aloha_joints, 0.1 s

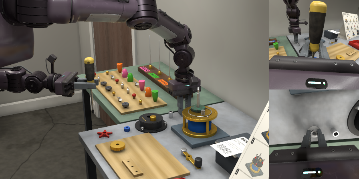R joints 82 28 -120 47 -59 16 52, 598 -323 17, 0 -1 -100, -90 44 0, 17. L joints -19 20 -43 113 -14 4 0, 332 -137 161, 50 -87 0, -87 -50 0, 23. Torso joints 780. Base. Camera -629 -1207 693, 69 63 -36, 67 -75 -4
[-0.331, 0.342, -0.747, 1.980, -0.240, 0.068, -0.008, 0.21, 1.432, 0.494, -2.095, 0.825, -1.036, 0.283, 0.904, 0.16, 0.780, 0.000, 0.000, 0.000]

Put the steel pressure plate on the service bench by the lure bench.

[-0.331, 0.342, -0.747, 1.981, -0.239, 0.067, -0.008, 0.00, 1.432, 0.494, -2.095, 0.825, -1.036, 0.282, 0.904, 0.30, 0.780, 0.000, 0.000, 0.000]
